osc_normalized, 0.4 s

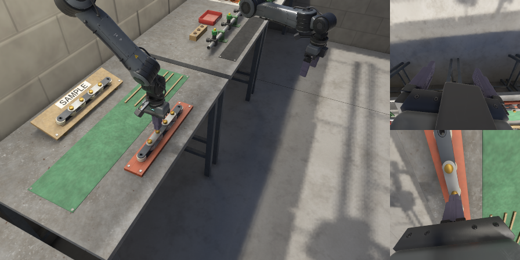R 200 -447 933, 0 0 -100, -96 -27 0, 0. L 526 185 1041, 0 0 -100, 0 -100 0, 94. Base. Camera 831 -975 1726, -45 54 -71, 76 65 2

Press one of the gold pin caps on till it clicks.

[-0.148, 0.542, -0.003, 0.000, 0.000, 0.000, 1.00, 0.000, 0.000, 0.000, 0.000, 0.000, 0.000, -1.00, 0.000, 0.000, 0.000]
